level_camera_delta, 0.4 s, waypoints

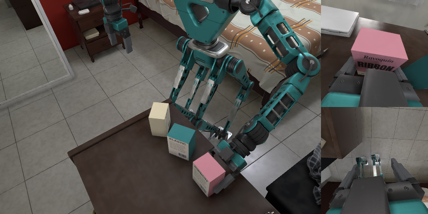R -220 538 868, 0 100 0, -72 0 69, 94. L 82 711 337, -77 42 -48, -53 0 85, 84. Camera 749, -7 73 68, 100 10 0

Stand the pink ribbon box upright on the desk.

R500500500 L500502500501500500510
